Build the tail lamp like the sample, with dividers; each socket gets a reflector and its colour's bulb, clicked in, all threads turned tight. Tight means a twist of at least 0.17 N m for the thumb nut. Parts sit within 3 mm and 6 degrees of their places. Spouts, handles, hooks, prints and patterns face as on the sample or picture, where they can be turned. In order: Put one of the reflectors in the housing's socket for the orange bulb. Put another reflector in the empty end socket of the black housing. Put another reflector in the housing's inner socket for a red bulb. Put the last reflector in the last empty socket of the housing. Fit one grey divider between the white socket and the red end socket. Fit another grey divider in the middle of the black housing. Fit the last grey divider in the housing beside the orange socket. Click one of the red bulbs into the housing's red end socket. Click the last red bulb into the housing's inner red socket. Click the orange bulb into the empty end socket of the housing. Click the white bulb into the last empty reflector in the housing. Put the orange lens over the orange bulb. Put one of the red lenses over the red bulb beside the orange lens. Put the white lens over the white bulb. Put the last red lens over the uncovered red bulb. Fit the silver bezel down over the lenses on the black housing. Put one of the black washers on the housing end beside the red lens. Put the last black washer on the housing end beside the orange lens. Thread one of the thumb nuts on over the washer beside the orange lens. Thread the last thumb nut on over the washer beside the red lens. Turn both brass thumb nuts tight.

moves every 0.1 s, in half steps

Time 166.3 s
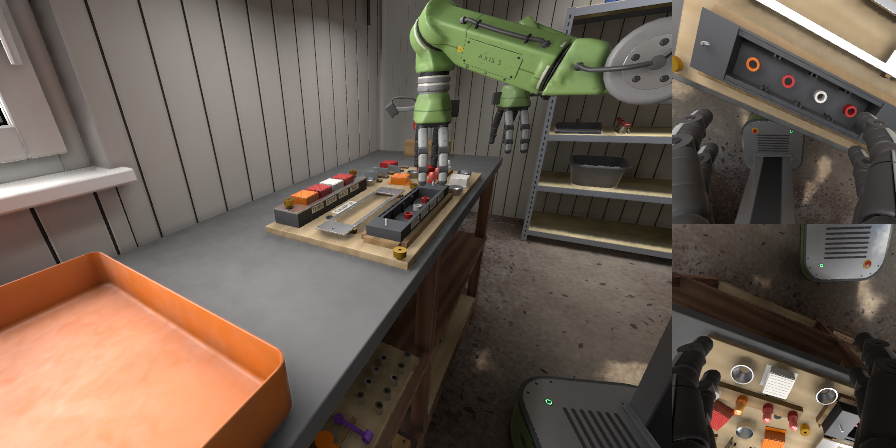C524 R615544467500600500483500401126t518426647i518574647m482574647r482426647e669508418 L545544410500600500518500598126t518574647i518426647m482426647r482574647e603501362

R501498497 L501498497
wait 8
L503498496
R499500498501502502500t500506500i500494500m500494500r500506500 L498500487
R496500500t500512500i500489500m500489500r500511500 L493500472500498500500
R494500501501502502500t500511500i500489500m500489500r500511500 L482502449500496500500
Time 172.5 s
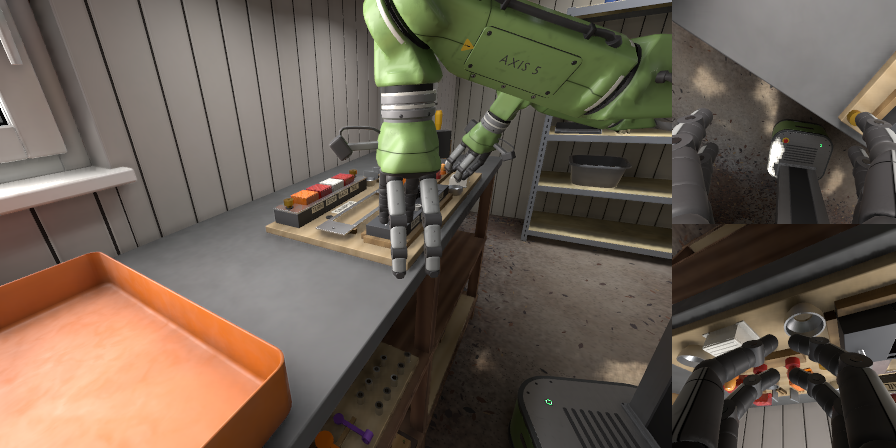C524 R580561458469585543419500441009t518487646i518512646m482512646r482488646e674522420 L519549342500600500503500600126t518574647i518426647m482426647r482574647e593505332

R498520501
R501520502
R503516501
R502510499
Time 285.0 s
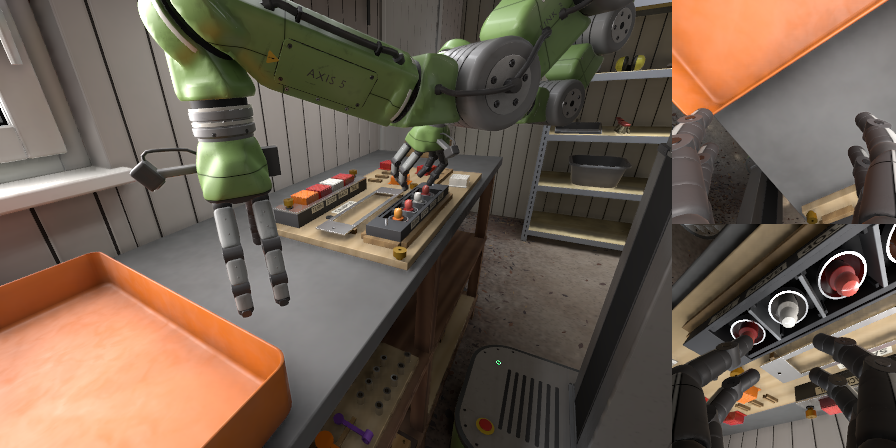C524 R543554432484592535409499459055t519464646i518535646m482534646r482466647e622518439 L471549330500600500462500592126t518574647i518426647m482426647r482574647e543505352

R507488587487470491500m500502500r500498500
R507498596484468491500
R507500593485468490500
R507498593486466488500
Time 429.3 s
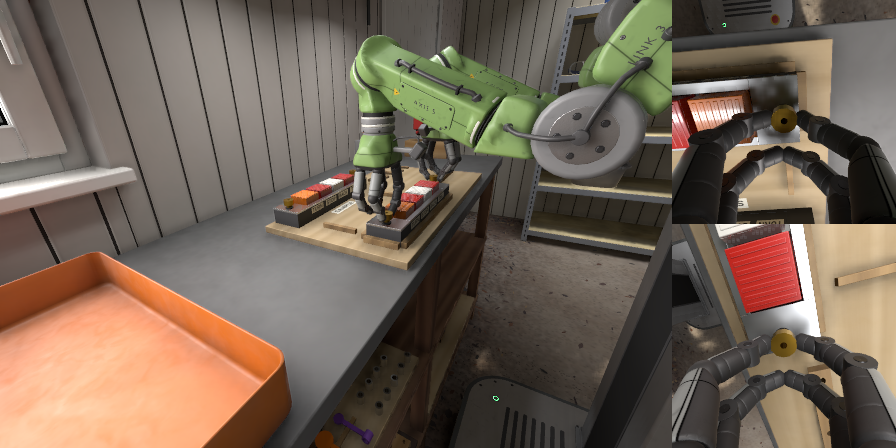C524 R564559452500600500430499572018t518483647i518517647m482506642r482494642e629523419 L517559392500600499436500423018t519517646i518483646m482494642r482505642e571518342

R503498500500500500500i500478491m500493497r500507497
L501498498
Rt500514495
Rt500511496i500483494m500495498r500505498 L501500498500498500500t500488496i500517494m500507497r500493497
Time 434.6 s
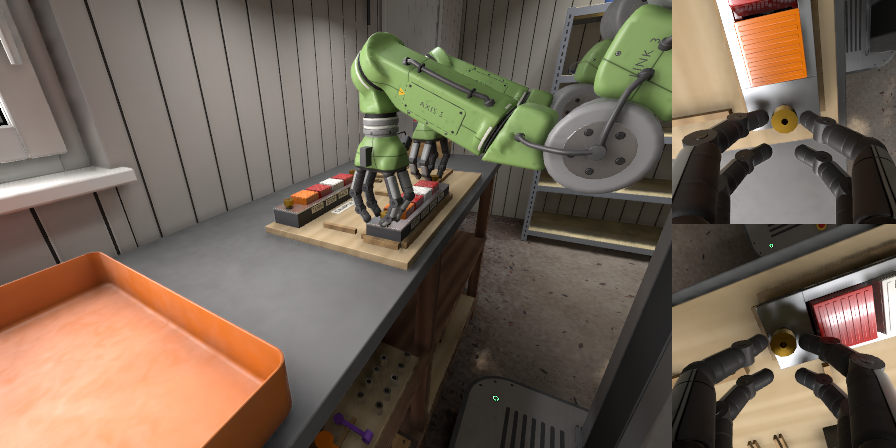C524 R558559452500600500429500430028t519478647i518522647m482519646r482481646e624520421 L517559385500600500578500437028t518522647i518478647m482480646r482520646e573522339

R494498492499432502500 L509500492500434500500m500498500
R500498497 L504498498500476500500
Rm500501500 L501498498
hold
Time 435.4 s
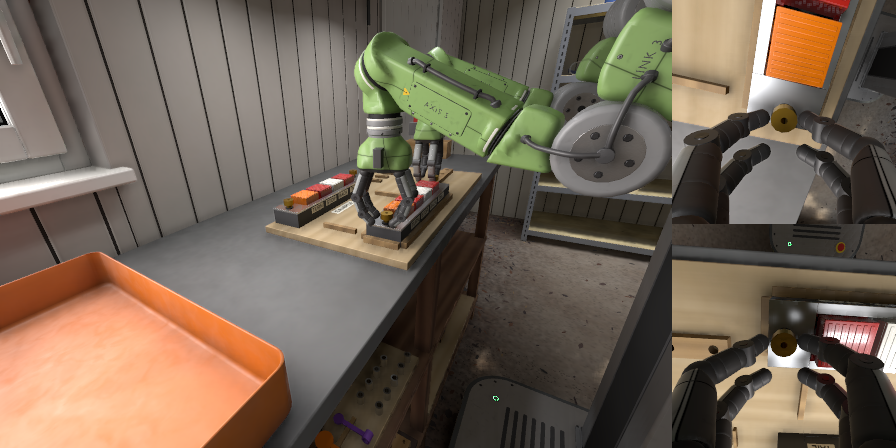C524 R557559451500600499452499412023t519481647i518520647m482520646r482481647e624519421 L518559384500600500592500461023t518519647i518480647m482480647r482520646e574522338

R500498500500506500500t500506500i500495500r500505500 L500498500500506500500t500494500i500506500r500496500
R502498501500508500500t500502499i500498499m500499499r500501499 L500498500500508500500t500500499i500501499m500504500r500496500
R503500500500516500500t500507497i500490496m500493497r500508497 L500500500500516500500t500493497i500509496m500507497r500493497
R504500501502530501500t500513495i500482493m500485494r500515494 L497500503500530500500t500487495i500518493m500514494r500486494
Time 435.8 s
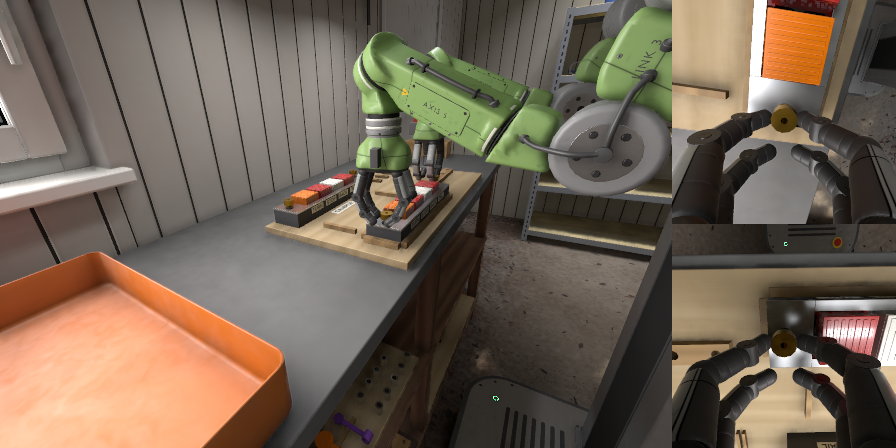C524 R557559451500600499443500418020t519482647i518518646m482514645r482487645e624519421 L518559385500600500588500452020t518518647i518482647m482487645r482513645e574522338

R508498507502564501500t500516493i500477490m500481492r500519491 L495498506500564500500t500483493i500523490m500518491r500482491
R512498510500596500500m500486494r500514493 L492498509500596500500m500514494r500487494
R516498509500610500500t499517494i500477491m500490496r500510496 L491498513500610500500t500484493i500523490
R518498507500614500500t499516494 L494498516500614500500t500484494
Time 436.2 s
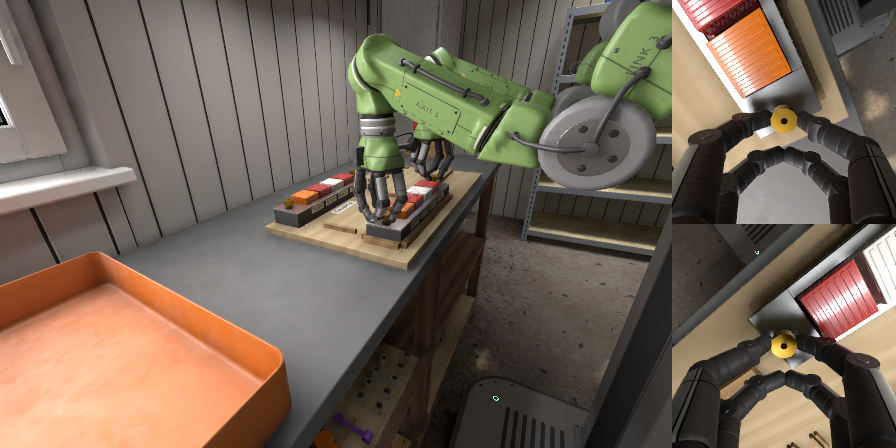C524 R560559453500600500403500475018t519484647i518518646m482506642r482495642e625521421 L516559387501600500535499406018t518517646i518483646m482495642r482506642e572521340

R519498503500616500500 L498498517502616501500i500523491
R518498500500614500500 L503498518502616501500
R517500496500614500500t500514494i500479492m500493497r500508497 L507498516500614500500
R516500493501608498500i500481492m500494497r500506497 L508498515500606500500
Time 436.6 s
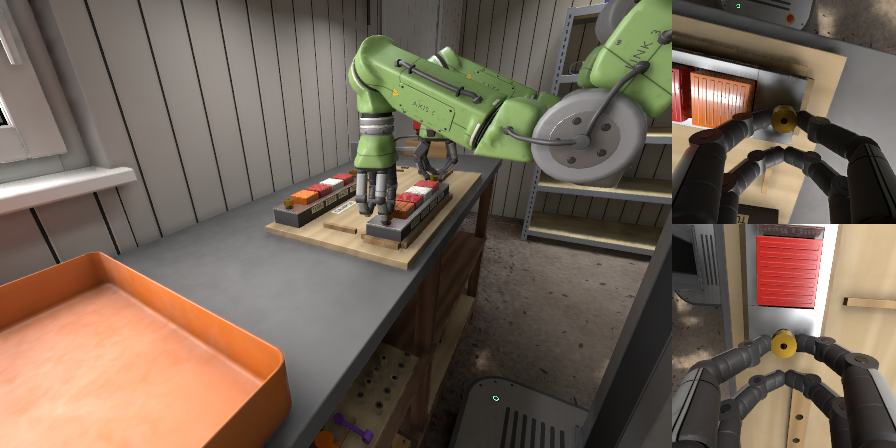C524 R563559452500600500418500557018t518483647i518517647m482506643r482495643e628522420 L516559391500600500452500412018t518517647i518483647m482495642r482506642e571519341

R511498496500566500500t500513495i500483493m500495498r500505498 L506500508500566500500
R506498500500524500500t500512496m500496499r500504498 L504498501500524500500
Ri500484494 L503498500t500485494i500522491m500507497r500492497
Rt500512495m500497498r500503498
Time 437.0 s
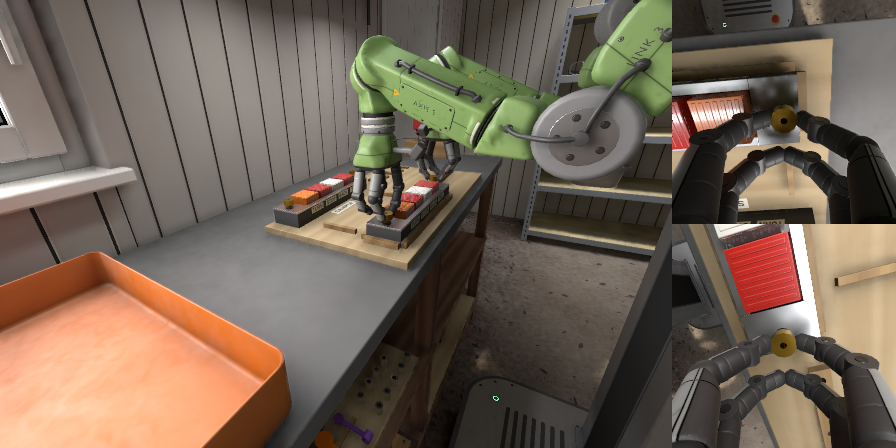C524 R564559452500600500431500572019t518483647i518517647m482507643r482494643e629523419 L517559392500600500435500424018t518517647i518483647m482495642r482506642e571518341

Rt500509497i500489496m500498499r500502499 Lt500489496i500516494m500505498r500495498
R503500503500494500500t500503499i500496499m500499500r500501500 L501498498500496500500t500496499i500506498m500502499r500498499
R503500503500490500500t500499500i500501500m500501500r500500501 L501498498500490500500t500501500i500499500m500500499r500501500
R500500503500480500500t500499500i500501500m500501500r500499500 L500500497500480500500t500501500i500499500m500499500r500501500
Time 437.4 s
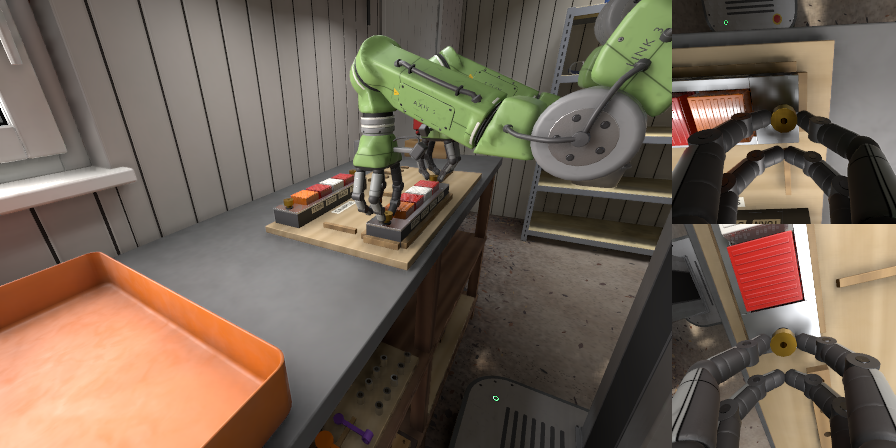C524 R564559452500600500427500569022t519481647i518519647m482508643r482493644e628523419 L516559391500600500440500420021t518518647i518481647m482494642r482507642e571519341

R497500503500466500500t500498500i500502500m500502500r500498500 L500500494500466500500t500502500i500498500m500498500r500502500
R493500505500434500500t500498500i500502500m500503500r500497500 L498498490500434500500t500502500i500498500m500498500r500502500
R488498505500402500500t500496500i500504500m500507501r500492501 L497498485500402500500t500504499i500496500m500496500r500504500
R485498503500388500500t500498499m500509502r500490502 L500500482500390500500i500498500
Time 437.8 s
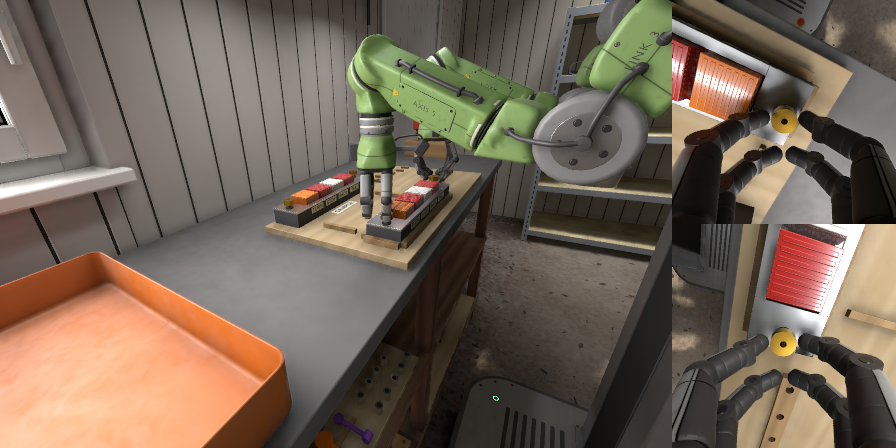C524 R561559453500600500402500519028t519478647i518522647m482512644r482488644e627522420 L516559389500600500492500400027t518521647i518478647m482491642r482510642e571520341

R484498500500386500500i500501499m500509502r500490502 L503500481500386500500t500501499m500494501r500505501
R485500495502384501500m500507502r500493502 L507498482499386502500m500492503r500507503
R487498491502384501500i500499500r500495502 L509498484499386502500m500491503r500508503
R488498490500386500500m500503501r500497501 L512498486500386500500m500493503r500507503
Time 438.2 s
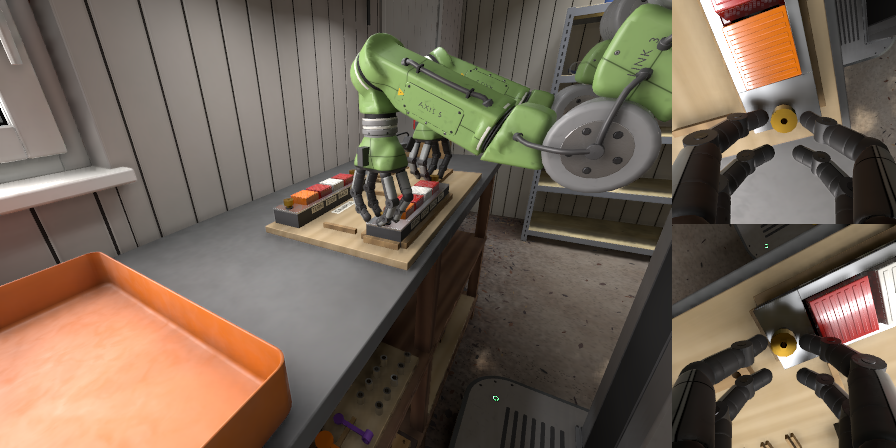C524 R558559452500600500422500437028t519478646i518522646m482520646r482480647e625520421 L517559386500600500570500429028t518522646i518478647m482482645r482518645e573521339

R489500488500394500500 L515500489500394500500m500495502
R495498490500434500500 L511500494500434500500r500503501
R501498496500476500500 L504498498500476500500
R501500498
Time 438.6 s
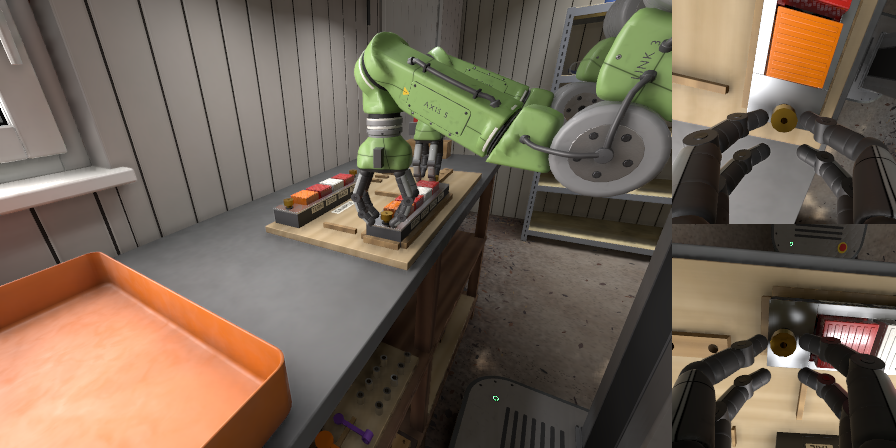C524 R557559451500600500454500411028t519478646i518522647m482521646r482479647e624519421 L518559384500600500593500463028t518522646i518478647m482479647r482521646e574522338

hold
Rt500503500i500497500m500498500r500503500 Lt500498500i500504499m500503500r500498500
R503498500500504500500t500505500i500494500m500496500r500505500 L501500498500504500500t500496500i500506499m500505500r500496500
R503498500500506500500r500505500 L501500498500506500500m500505500
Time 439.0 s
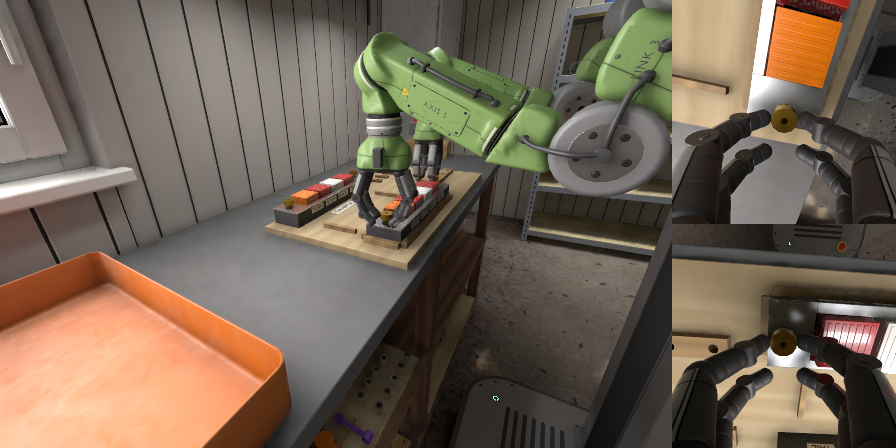C524 R557559451500600500452500412022t519481647i518519647m482519646r482482647e624519421 L518559385500600500592500461022t518519646i518481647m482482647r482519646e574522338

R503500500500508500500t500505500i500495500m500496500r500505500 L500500500500506500500t500496500i500505500m500505500r500496500
R503500500500510500500t500501500i500497499m500499500r500502500 L500500500500508500500t501500500i500502500m500501500r500499500
R503498503500516500500t500507497i500489496m500492497r500509496 L500498500502516501500t500495498i500509497m500508497r500492497
R505500504500528500500t500512495i500481492m500485494r500516493 L499498502502530501500t500489496i500517493m500515493r500485494
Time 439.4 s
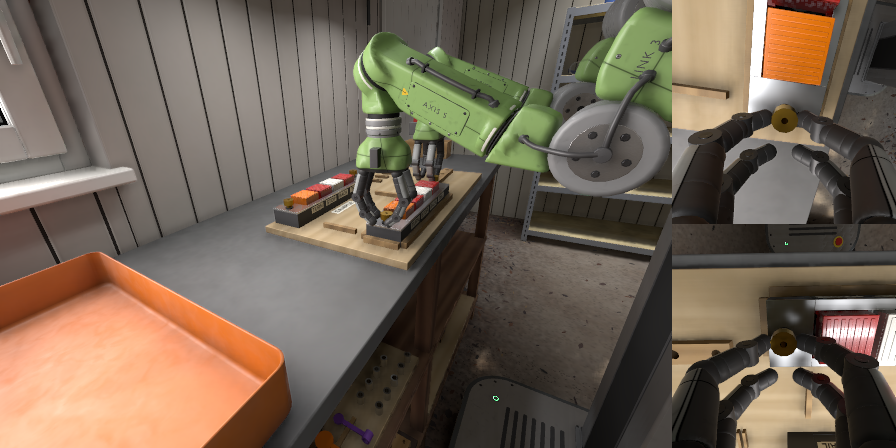C524 R557559451500600500443500418019t519482646i518518647m482514645r482488645e624519421 L518559385500600500588500452020t519518646i518482647m482487645r482514645e574522338

R509500505500562500500t500515494i500477490m500481492r500519491 L495500506500564500500t500485494i500522490m500519491r500481491
R513498509502596501500t500514494m500487494r500513494 L491500511500596500500i500521491r500487494
R516498509502612501500t500516494i500477490m500490496r500510496 L491498513500610500500t500485494i500522491m500510496r500490496
R519500506500614500500 L495498515500614500500
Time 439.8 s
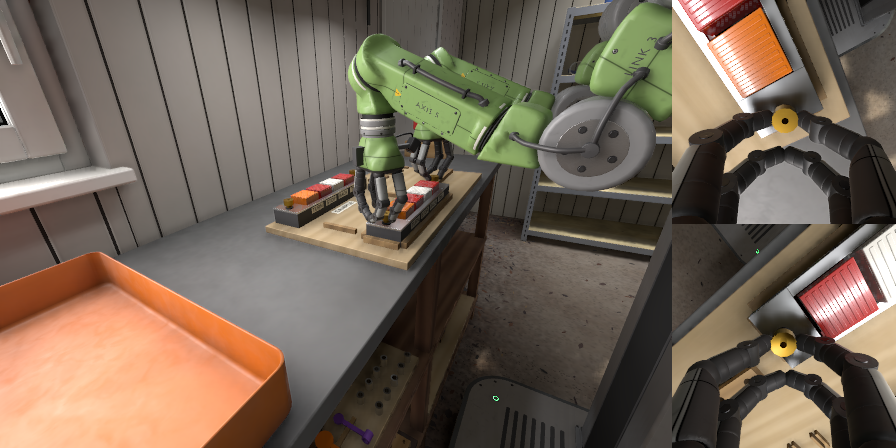C524 R560559453500600500403500475018t519483646i518517647m482507643r482495642e625521421 L516559387500600500535500406018t519517646i518483646m482495642r482507642e572521340

R518500500500614500500 L500498516500616500500i500521491
R518500497500614500500 L501498517500614500500
R518500494500616500500 L505500515502614501500
R515500492500608500500t500515494i500478491m500491496r500508496 L510498513502606501500
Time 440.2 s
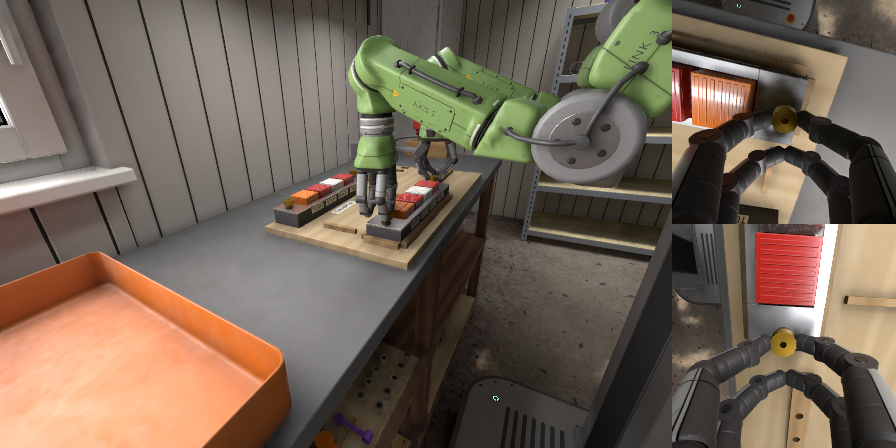C524 R563559452500600500418500557018t519483646i518517647m482507643r482495643e628522420 L516559391500600500452500412018t519517646i518483646m482495642r482507643e571519341

R511500494500568500500 L506498508500568500500
Rt500514495i500480492m500492497r500507497
hold
hold
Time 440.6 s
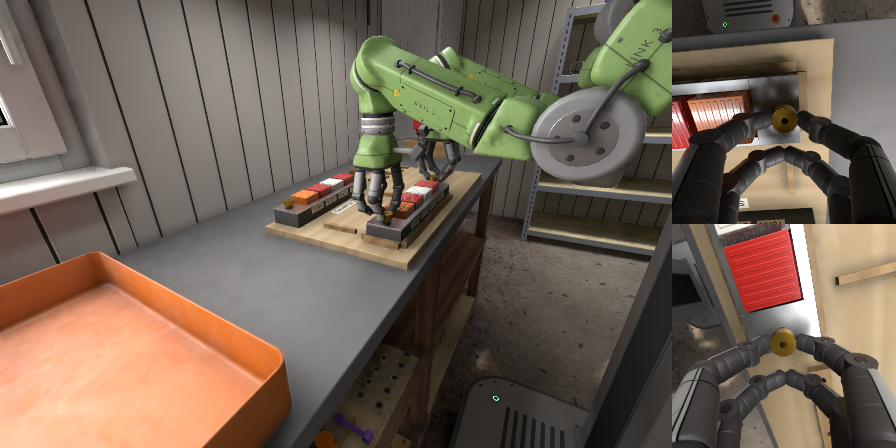C524 R564559452500600500431500572018t519483647i518517647m482507643r482495643e629523419 L517559392500600500436500423018t519517646i518483646m482495642r482507643e571519341

R500500500500496500500t500507497i500490496m500496498r500504498 L501498498500496500500t500493498i500511497m500505498r500495498
R500500500500492500500t500500499i500499500m500500499r500501500 L500498497500490500500t501500500i500501500m500501500r500499500
R499498502500482500500t500499500i500501500m500501500r500499500 L500500497500482500500t500501500i500499500m500499500r500501500
R497500503500466500500t500499500i500502500m500502500r500498500 L500500494500466500500t500502500i500499500m500498500r500502500
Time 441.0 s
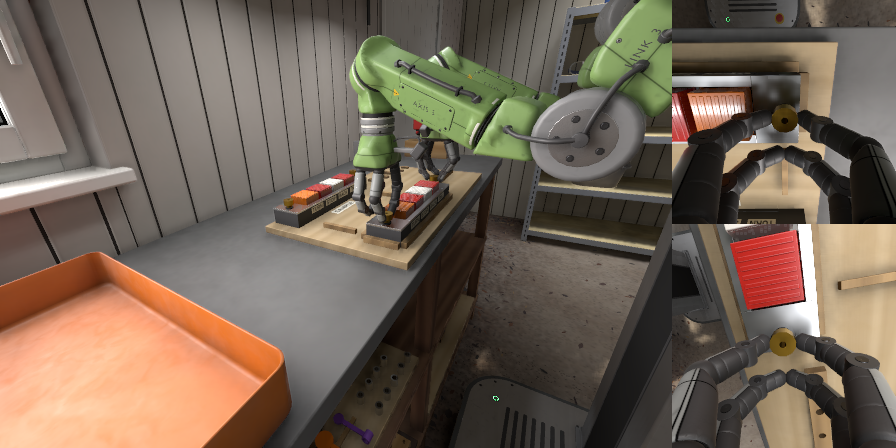C524 R563559452500600500423500564021t519481647i518518647m482509643r482494643e628522420 L516559391500600500444500417021t519519646i518481647m482494643r482508643e571519342

R493500505502434501500t500499500i500502500m500502500r500498500 L498500490500434500500t500502500i500498500m500498500r500502500
R488498505502402501500t500498500i500503500m500503500r500497500 L497500485500402500500t500502500i500498500m500497500r500503500
R485498503500388500500t500496500i500504500m500503500r500496500 L499498480500390500500t500502500i500497500
R484498500500386500500t500497500i500502500m500505501r500495501 L503498481500386500500i500499499m500492501r500507501
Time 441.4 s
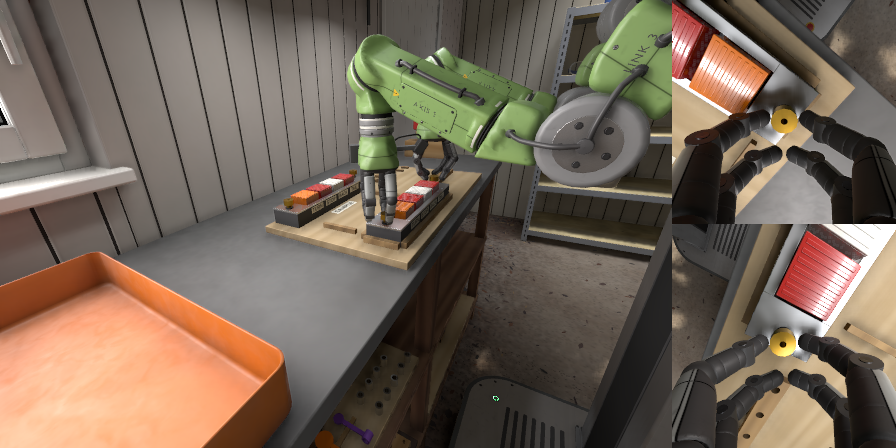C524 R560559453500600500400500497028t519478647i518522647m482512643r482491643e626522421 L516559388500600500513500401026t519522646i518479647m482491643r482511643e571520341

R485498495500386500500t500499500m500507502r500491502 L507498482500384500500t499500500m500490502r500508502
R487498491500386500500t500501500m500508503r500490503 L509498484499386502500m500490503r500508503
R486498488500386500500 L512500486499386502500i500499500m500493502r500506502
R489498488500394500500m500504502r500494502 L515500489500394500500r500504501
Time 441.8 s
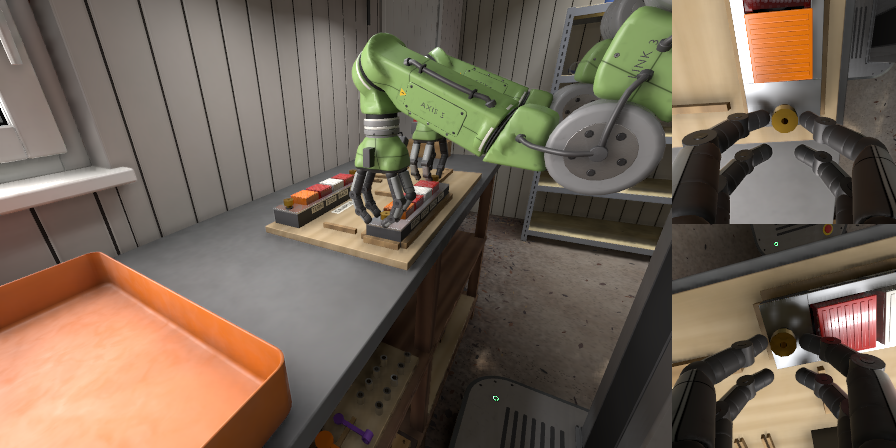C524 R557559452500600500437500423028t519478647i518522647m482519646r482481646e624520421 L518559385500600500584500445026t518521646i518479646m482481646r482519646e573522339

R495498490500432500500 L511500494500434500500m500497501
Rm500502500 L504500498500476500500
R503500500r500499500
R502500501499500502500
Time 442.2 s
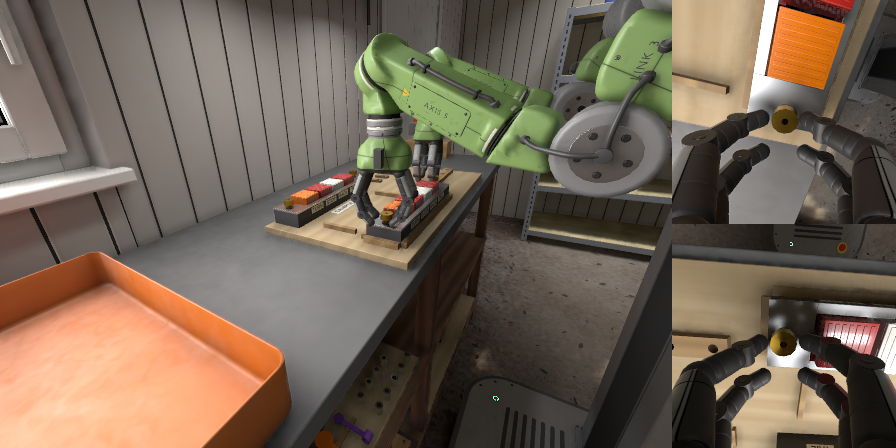C524 R557559451500600500453500412028t519478647i518522647m482521647r482479647e624519421 L518559385500600500593500463027t518521646i518479646m482479647r482521646e574522338

L501498498
hold
Rt500503500i500496500m500497500r500503500 Lt501497500i500502500m500503500r500498500
R503498497502504501500t500506500i500494500m500495500r500505500 L501500498500504500500t501495500i500504500m500505500r500496500
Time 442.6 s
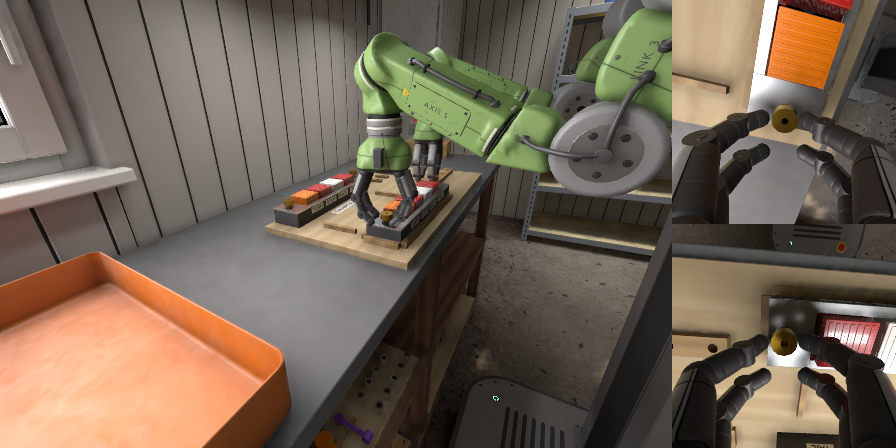C524 R557559451500600500453499412025t519480647i518521647m482520647r482480647e624519421 L518559385500600500593500463025t518520646i518479646m482479647r482520646e574522338

R503500500502506501500r500505500 L501500498500506500500m500505500
R503500500500506500500t500502500i500495500m500495500r500505500 L500498500500508500500t500501500i500504501m500505500r500496501
R503498500500508500500t500505498i500491497m500494498r500507498 L500498500500508500500t500499500i500500501m500501500r500499500
R502500501500516500500t500511495i500483493m500487494r500513494 L499500502500516500500t500493497i500508497m500508497r500493497
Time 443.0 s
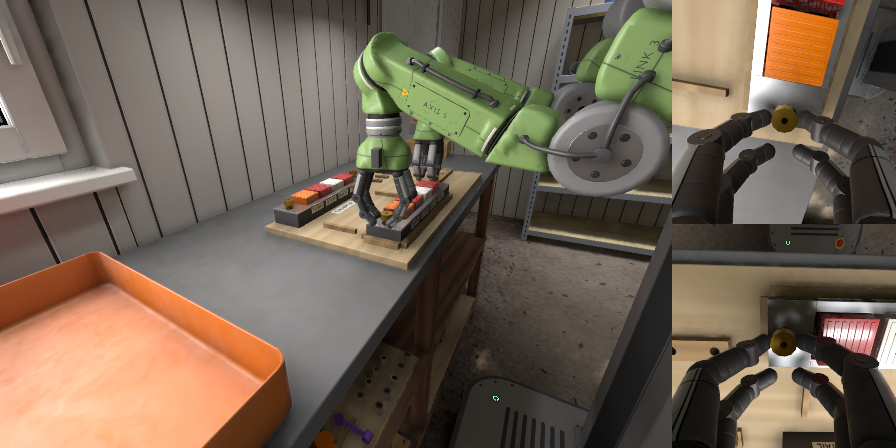C524 R557559451500600500447500415020t519482647i518518647m482514646r482487646e624519421 L518559385500600500590500457022t519519647i518481647m482484647r482517646e574522338

R503500503500530500500t500516493i500477489m500482491r500518491 L499500502500530500500t500486495i500516493m500515493r500486493
R509498505500564500500 L495498506502562501500t500483494i500521491m500519491r500481492
R513498509500596500500t500516494i500477490m500490496r500510496 L491498511502596501500r500486494
R516498509500612500500 L491498513500612500500i500521491m500510496
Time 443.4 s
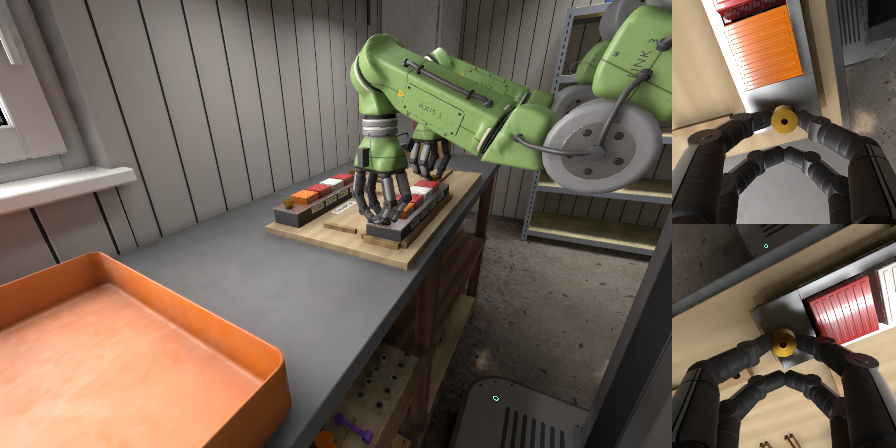C524 R559559453500600500411500455018t518483646i518517646m482506642r482494642e625520421 L516559386500600500554500416018t519517647i518483646m482495642r482506642e573522339

R519498506500614500500 L494498516500614500500
R520498501500614500500 L498498517500614500500
R518498497500616500500 L501498517500616500500
R518500494500616500500 L507498516500616500500
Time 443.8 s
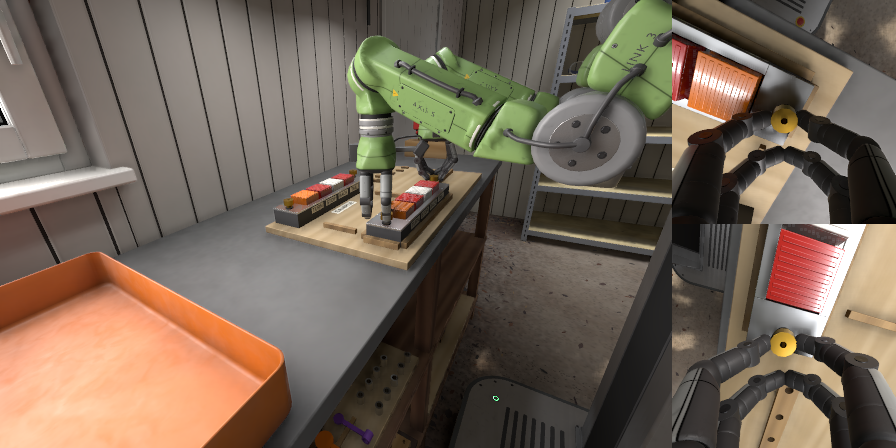C524 R562559453500600500408500539018t518483647i518517647m482506642r482495642e627522420 L516559390500600499471499404018t519517647i518483646m482495642r482506642e571520341

R516500490500606500500 L508498515501606498500
R511498494500566500500i500479491m500491496r500509496 L506498508501566498500
R504498498500524500500 L504498501502522501500
L503498500502504501500
